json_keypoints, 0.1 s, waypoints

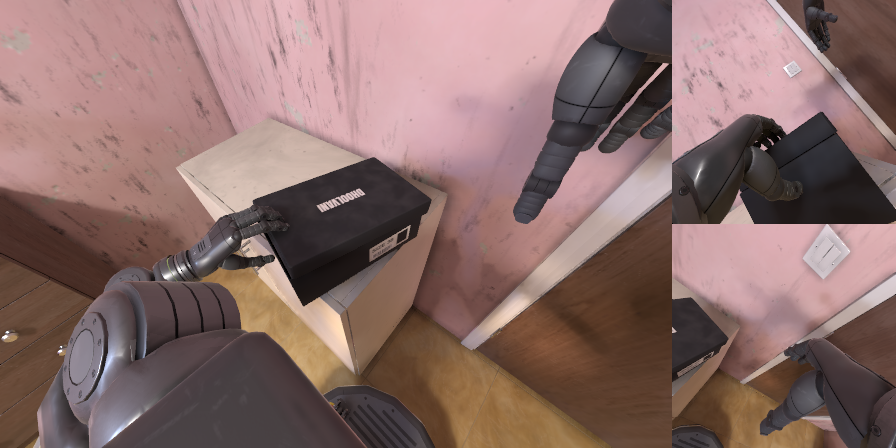R 364 52 344, 0 0 -100, 100 0 0, 96, tips 15 -12 123, 21 106 124, 4 106 125, -13 107 122, -28 104 102. L 220 360 124, 79 -22 -57, -55 15 -82, 69, tips 15 -5 124, 21 -89 125, 4 -89 125, -13 -89 121, -28 -92 108. Camera 128 59 485, 42 50 -76, 68 -72 -11
{"right": {"points": [363.9, 52.3, 463.7, 305.8, 52.1, 343.7, 421.8, 52.2, 343.7], "thumb": [14.9, -12.0, 123.1], "index": [21.1, 105.6, 124.2], "middle": [3.9, 106.3, 125.3], "ring": [-12.6, 106.7, 121.6], "little": [-28.2, 104.3, 102.2]}, "left": {"points": [125.2, 386.3, 192.3, 195.6, 367.2, 87.1, 244.9, 353.7, 160.6], "thumb": [14.7, -4.6, 124.4], "index": [21.2, -89.1, 125.3], "middle": [4.1, -89.1, 125.1], "ring": [-12.8, -89.4, 121.3], "little": [-27.6, -92.0, 108.3]}}

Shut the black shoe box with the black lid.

{"right": {"points": [364.4, 51.9, 463.6, 306.3, 51.9, 343.6, 422.3, 52.0, 343.5]}, "left": {"points": [125.0, 386.3, 189.9, 201.3, 365.3, 93.0, 239.7, 354.8, 151.1], "thumb": [15.7, -12.9, 124.4], "index": [21.2, -84.0, 125.2], "middle": [4.1, -87.1, 125.1], "ring": [-12.8, -83.4, 121.3], "little": [-27.6, -86.0, 109.3]}}
